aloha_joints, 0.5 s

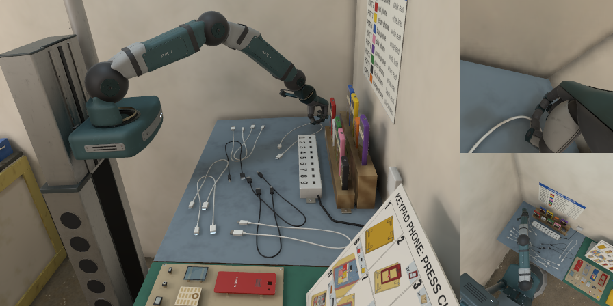R joints -31 68 65 9 -8, 678 381 10, 6 -7 -100, 79 61 1, 0, tips 18 38 106, 20 51 106, 7 45 63. Torso joints 682. Base. Camera 521 -946 606, -13 88 -46, 99 9 -11
[-0.538, 1.193, 1.141, 0.150, -0.144, 0.00, 0.018, 0.038, 0.106, 0.020, 0.051, 0.106, 0.007, 0.045, 0.063, 0.682, 0.000, 0.000, 0.000]

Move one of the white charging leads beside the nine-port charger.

[-0.554, 0.958, 1.408, 0.120, -0.145, 0.00, 0.018, 0.045, 0.103, 0.020, 0.048, 0.105, 0.007, 0.045, 0.063, 0.682, 0.000, 0.000, 0.000]
